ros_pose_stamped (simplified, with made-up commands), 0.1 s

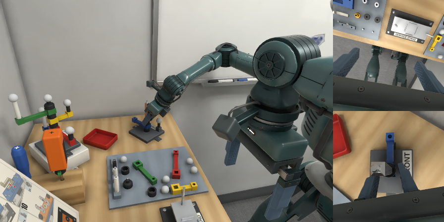R 459 -492 68, 36 -37 -86, -71 -71 1, 38. L 414 78 271, 0 0 -100, 0 -100 0, 110. Base. Camera 645 306 555, -28 -84 -47, -96 29 5
right_pose: {position: {x: 0.4592, y: -0.4920, z: 0.0681}, orientation: {x: 0.890, y: -0.369, z: 0.247, w: 0.107}}
right_gripper: {position: 0.0379}
left_pose: {position: {x: 0.4141, y: 0.0777, z: 0.2714}, orientation: {x: 1.000, y: 0.000, z: 0.000, w: 0.000}}
left_gripper: {position: 0.1100}
base: {forward: 0.0000, left: 0.0000, turn_left: 0.000}

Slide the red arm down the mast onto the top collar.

right_pose: {position: {x: 0.4496, y: -0.4790, z: 0.0881}, orientation: {x: 0.890, y: -0.369, z: 0.246, w: 0.107}}
left_pose: {position: {x: 0.4139, y: 0.0777, z: 0.2714}, orientation: {x: 1.000, y: 0.000, z: 0.000, w: 0.000}}
base: {forward: -0.0001, left: 0.0000, turn_left: 0.000}
